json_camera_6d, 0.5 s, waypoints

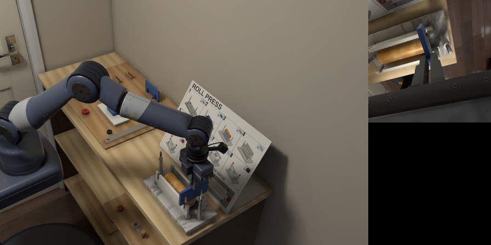R 32 196 1283, -4 77 64, 58 54 -61, 7. Base. Camera 1122, 4 -77 -63
{"arm": {"position": [0.032, 0.196, 1.283], "rotation": [0.812, -0.347, 0.469, 0.582, 0.538, -0.610], "gripper": 0.007}, "base": [0.000, 0.000, 0.000]}

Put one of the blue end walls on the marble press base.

{"arm": {"position": [0.032, 0.203, 1.289], "rotation": [0.812, -0.346, 0.469, 0.582, 0.538, -0.610], "gripper": 0.000}, "base": [0.000, 0.000, 0.000]}
